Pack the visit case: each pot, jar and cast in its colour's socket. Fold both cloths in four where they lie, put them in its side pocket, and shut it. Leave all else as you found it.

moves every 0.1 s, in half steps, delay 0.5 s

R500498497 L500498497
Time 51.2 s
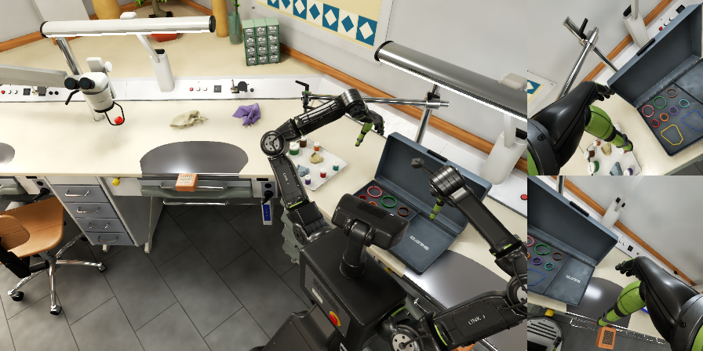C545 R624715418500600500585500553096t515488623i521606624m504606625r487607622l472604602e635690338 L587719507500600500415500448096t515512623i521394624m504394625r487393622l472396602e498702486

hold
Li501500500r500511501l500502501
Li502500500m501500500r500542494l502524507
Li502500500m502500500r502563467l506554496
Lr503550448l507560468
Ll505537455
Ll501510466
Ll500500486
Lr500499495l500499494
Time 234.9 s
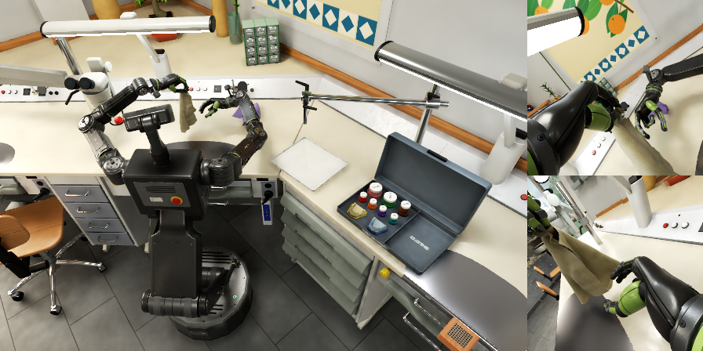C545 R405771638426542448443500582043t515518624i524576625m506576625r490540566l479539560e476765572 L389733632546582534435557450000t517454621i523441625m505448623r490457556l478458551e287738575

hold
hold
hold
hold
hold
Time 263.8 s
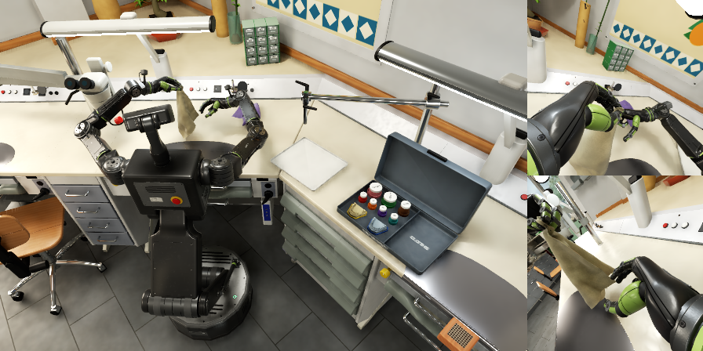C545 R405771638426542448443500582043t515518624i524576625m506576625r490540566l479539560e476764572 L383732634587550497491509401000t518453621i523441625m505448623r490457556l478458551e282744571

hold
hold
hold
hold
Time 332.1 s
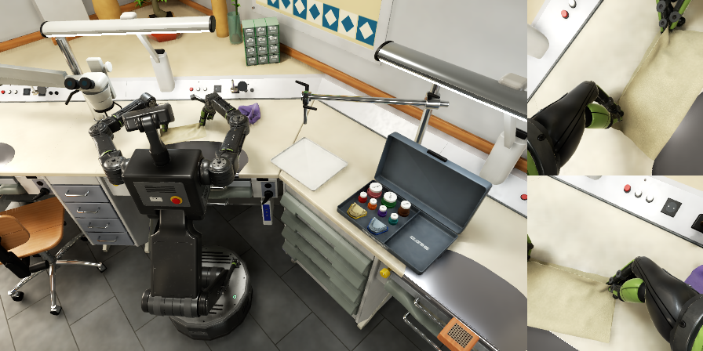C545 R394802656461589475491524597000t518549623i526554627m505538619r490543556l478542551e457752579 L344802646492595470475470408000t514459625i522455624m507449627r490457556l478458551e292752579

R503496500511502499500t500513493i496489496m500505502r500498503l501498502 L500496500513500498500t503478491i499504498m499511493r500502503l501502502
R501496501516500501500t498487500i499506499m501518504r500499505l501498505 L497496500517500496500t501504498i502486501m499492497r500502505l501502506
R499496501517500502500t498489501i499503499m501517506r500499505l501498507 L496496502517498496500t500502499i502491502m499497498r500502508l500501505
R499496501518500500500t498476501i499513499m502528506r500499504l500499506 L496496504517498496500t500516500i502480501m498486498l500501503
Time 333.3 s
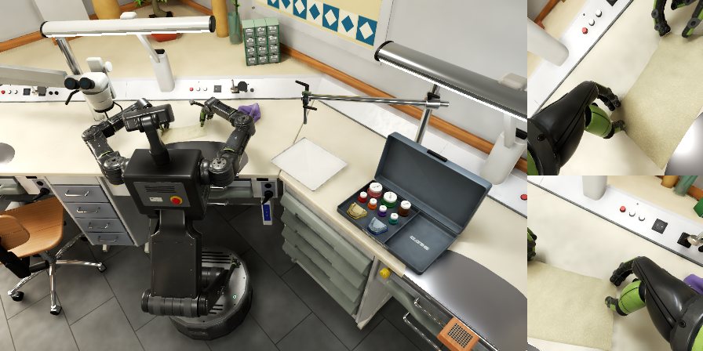C545 R394801659463593496491501600030t515524624i523569625m506569626r490541564l478539559e464751578 L342801649498600492474492404028t515474624i524432625m506432625r490460566l478461558e284755573

R500486518510500501500 L494486519507500498500
R502468513 L496470513m499500500
R502456504 L503454503
R505446494499500499500 L507444493
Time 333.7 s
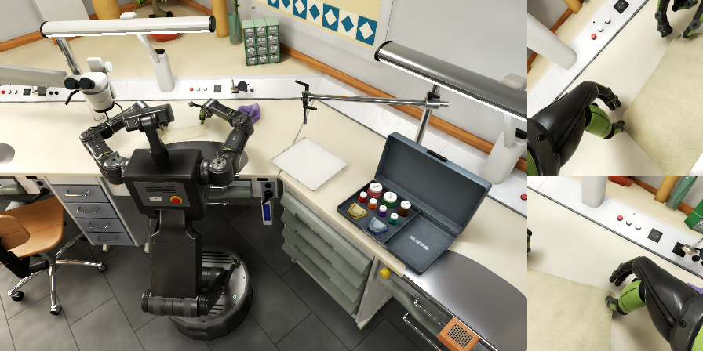C545 R393802665465593506492490599027t515526624i524568625m507568626r490540566l478539560e461751578 L340802655501600502474502403028t515475624i524432625m507432625r490460566l479461559e282755572

R509446484493500499500 L512442484
R514452481490500499500e510472495 L513448479
R516460482492500500500e507472498 L514460481
R511476488e503482500 L511478488
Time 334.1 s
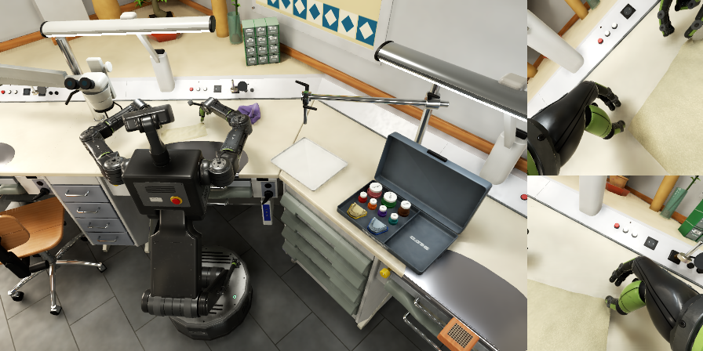C545 R393796668465593510492486599027t515526624i524568625m507568626r490540566l478539560e460750579 L339797658502600505474505404028t515475624i524432625m506432625r490460566l479461560e283754572

R504494493497500500500e496498502
Re496502502 L501494499e501494501
hold
hold
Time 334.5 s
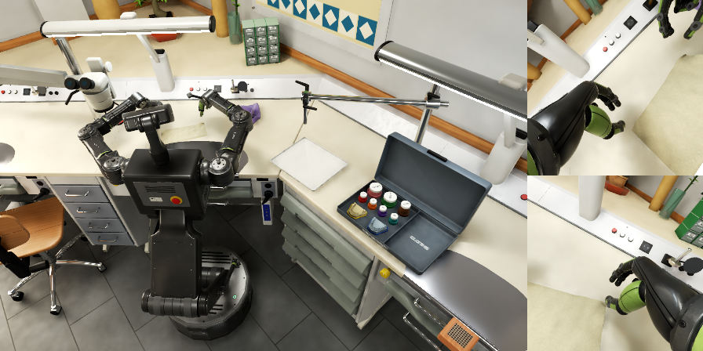C545 R395786665465594505492492599027t515526624i524568625m507568626r490540566l478539560e462743578 L341786655501600506474506404028t515475624i524432625m506432625r490460566l479461560e282750572

hold
hold
hold
L503496497
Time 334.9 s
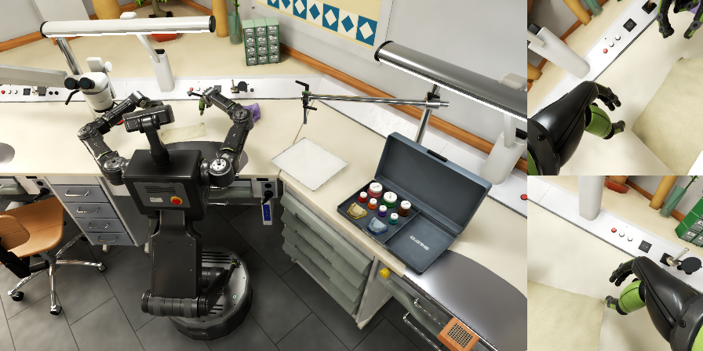C545 R395786665465594504491493599027t515526624i524568625m507568626r490540566l478539560e463743578 L341785654501600505474505404028t515475624i524432625m506432625r490460566l479461560e282749572

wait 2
R511492491501498499500 L507498495500506500500
R522486482501498496500t500498500i500501500m500502500 L515500492500514500500t500501500i500499500m500499500
R537478471501496496500 L525500490500522500500
R545474462501494496500t500497500i500502500m500503500 L530502487499528501500t500502500i500498500m500497500
R550472459503494494500i500502500 L533502487499530501500t500502500
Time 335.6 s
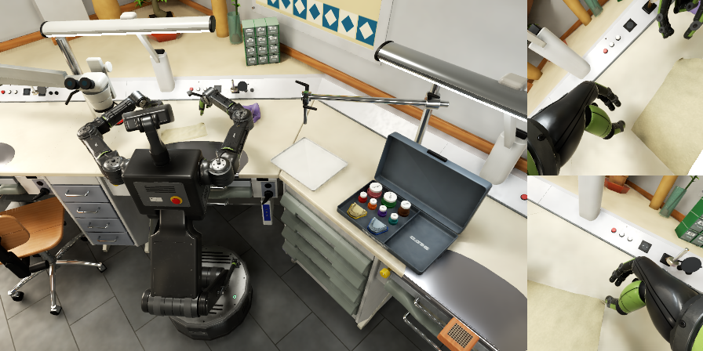C545 R395786665465594504492493599027t515526624i524568625m507568626r490540566l478539560e463743578 L341785654501600505474505404028t515475624i524432625m506432625r490460566l479461560e282749572

R549470458503494494500t500498500i500503500m500502500 L533502487499532501500t500503500i500497500m500497500
R547472459500494494500 L530502487499532501500
R547472459500494494500t500498500i500502500m500502499 L532504485497532500500t500503500i500497500m500498500
R549472460501494493500 L532504485497530500500t500502500
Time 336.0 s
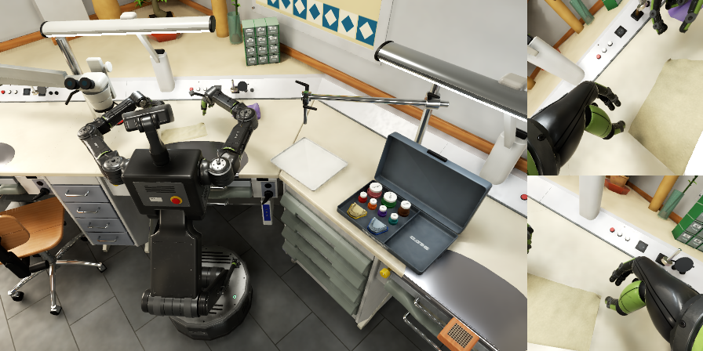C545 R402782659468595504488492599031t515524624i524569625m507570626r490540566l478539560e471740575 L345786652501600504460504409030t515476624i524431625m506430625r490460566l479461560e283750573

R549472460501494493500t500497500i500502500m500503500e542482468 L533502487499530501500t500502500i500498500m500498500
R549470458501494493500e541482467 L533502487499532501500
R547472459501494493500i500502500e538486467 L532502485499532501500t500502500i500498500m500498500
R535478470500494497500 L530502487500532500500t500502500e521502513
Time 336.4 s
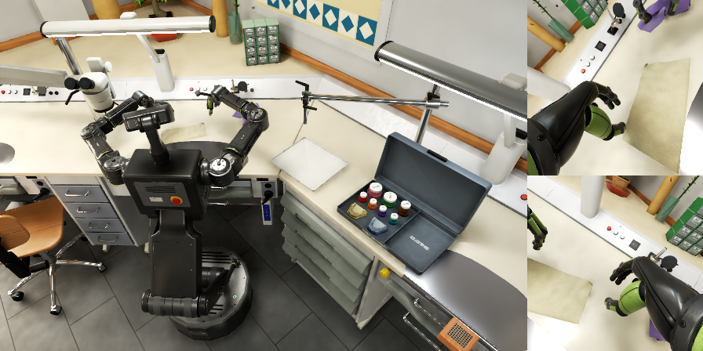C545 R412777651472596504484491598036t515522624i524572625m507572625r490540566l478539560e483737569 L352787650501600502439503421036t515479624i524427625m506427625r490460566l479461560e286752575

R522488482500496497500 L530504487499530499500t500502500i500498500m500498500e524500516
R509494492 L526512489497528500500
L521520489499528501500t500502500
R500496497 L518520489500528500500
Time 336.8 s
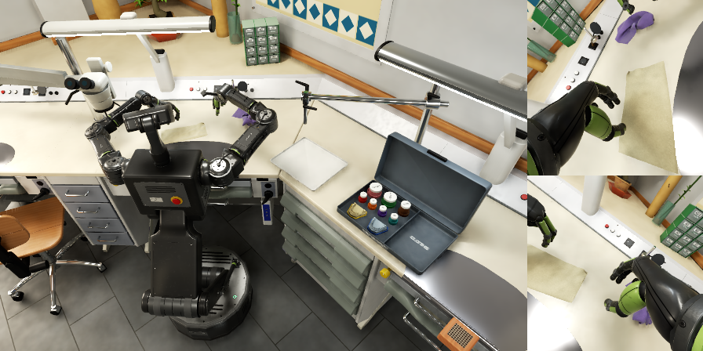C545 R423771643477597504479491597041t515519624i524574625m507575625r490540566l478539560e492734561 L359788647500600501423501437041t515481624i524425625m506425625r490460566l479461560e289753577

L515522489500526500500i499499500m500499500
L518522489501526499500
L515522489501524499500i500499500
L511516491500518500500
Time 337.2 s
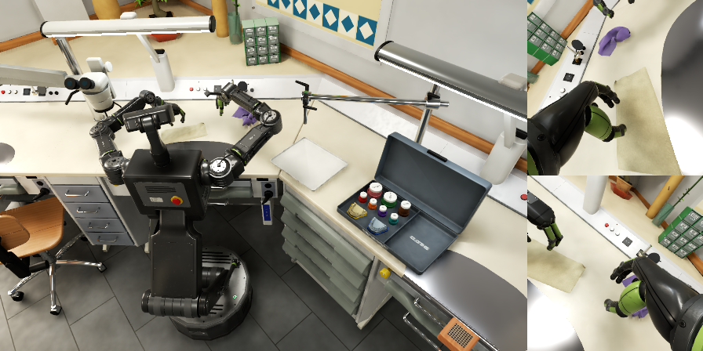C545 R426770641478598504478491597041t515519624i524575625m507575625r490540566l478539560e495733559 L365791645500600500410500455044t515483624i524423625m506423625r490460566l479461560e294754580

L508510494500512500500
hold
hold
hold
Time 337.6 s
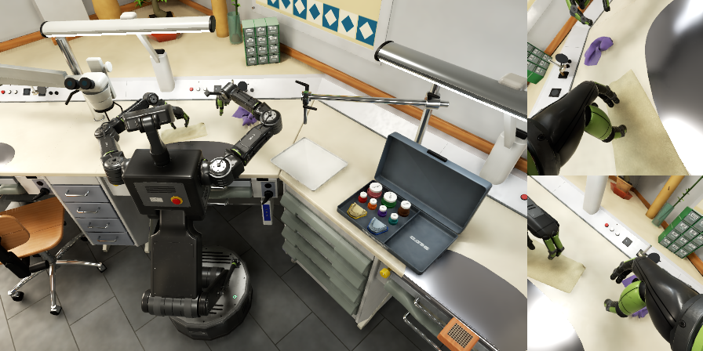C545 R426770640478598504478491597041t515519624i524575625m507575625r490540566l478539560e495733559 L368796643501600500404501474046t515484624i523423625m506423625r490460566l479461560e297758581

hold
R499498499
L497498497
R497498497
